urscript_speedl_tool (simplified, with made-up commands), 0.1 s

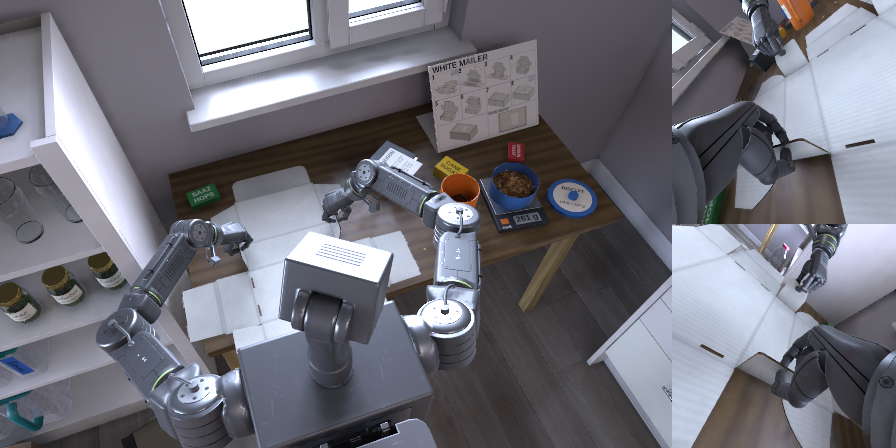R -43 1200 847, -5 100 -1, -99 -5 -15, 0, tips 15 29 90, 16 43 91, 6 38 53, -9 36 47, -18 35 43. L -295 1202 761, 4 100 4, -76 6 -65, 0, tips 12 -28 91, 17 -41 91, 5 -38 53, -8 -35 47, -18 -35 42. Base. Camera 1261, -3 82 57, 100 3 0

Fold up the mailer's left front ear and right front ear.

right: speedl(in_tool([0.000, 0.000, 0.000, 0.00, 0.00, 0.00]), a=5)
right: rq_move(251)
right: set_thumb([0.001, -0.019, 0.001])
right: set_index([0.000, 0.011, 0.002])
right: set_middle([0.000, 0.000, 0.000])
right: set_ring([0.000, 0.000, 0.000])
right: set_little([0.000, 0.000, 0.000])
left: speedl(in_tool([0.000, 0.000, 0.000, 0.00, 0.00, 0.00]), a=5)
left: rq_move(250)
left: set_thumb([0.002, 0.009, 0.001])
left: set_index([0.000, -0.011, 0.006])
left: set_middle([0.000, 0.000, 0.000])
left: set_ring([0.000, 0.000, 0.000])
left: set_little([0.000, 0.000, 0.000])
set_base([0.000, 0.000, 0.00])
